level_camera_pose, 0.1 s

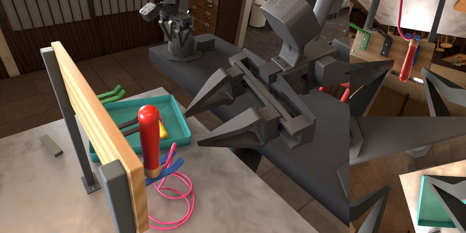R 9 343 824, 7 100 4, 56 0 -83, 66. L 35 201 230, -91 35 -23, 26 5 -96, 50. Camera 1373, 2 64 77, 100 -2 0
R502586456507600504556500417066 L509550307409535477526505404050

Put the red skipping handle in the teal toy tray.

L502552305
